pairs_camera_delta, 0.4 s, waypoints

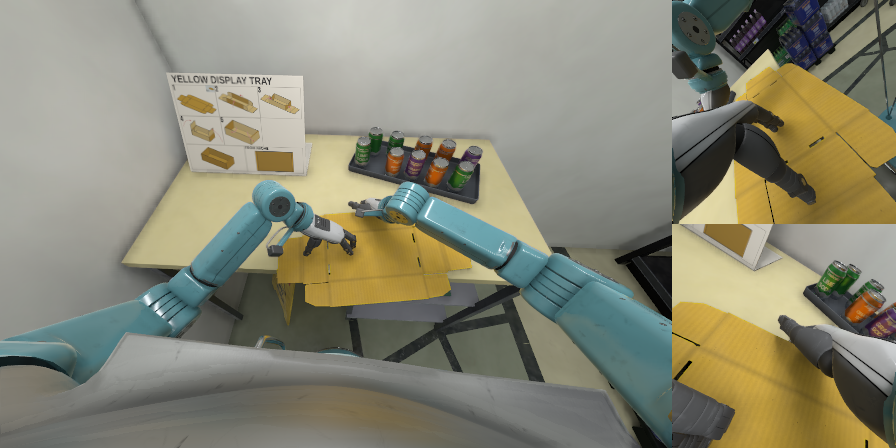R 80 12 661, -27 67 69, 2 -72 70, 0, tips 64 96 80, 23 80 105, 5 84 111. L -19 73 592, -2 57 82, -100 5 -6, 96, tips 15 12 123, 21 -106 124, 4 -106 125. Base. Camera 1418, 0 -56 -83

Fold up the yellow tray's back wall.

R: position x=+0 y=+2 z=+1 thumb thumb_x=+1 thumb_y=+0 thumb_z=-1 middle middle_x=+0 middle_y=-1 middle_z=+1 | L: position x=+0 y=+13 z=+24 rotation rx=+0.1 ry=+0.1 rz=+0.0 middle middle_x=+0 middle_y=+0 middle_z=+0 | base forward=+0 left=+0 turn_left=+0.0
